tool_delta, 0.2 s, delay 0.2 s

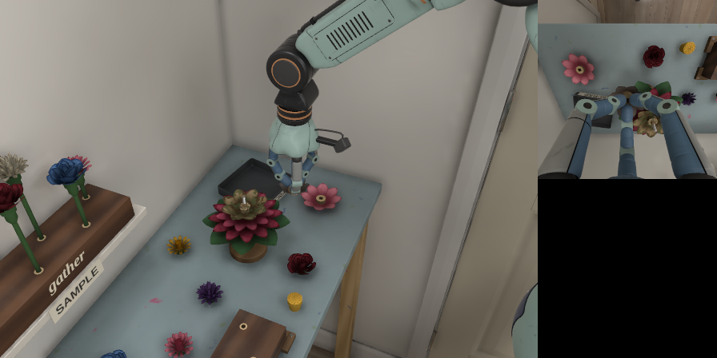R 27 625 728, -1 100 1, -82 -1 -57, 7, tips 0 -11 146, 11 6 146, -10 5 146. Base. Camera 790, -2 65 76, 100 3 0

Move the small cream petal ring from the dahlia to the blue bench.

R526446587501500500493t500513493i483490489m518490488 B500500500
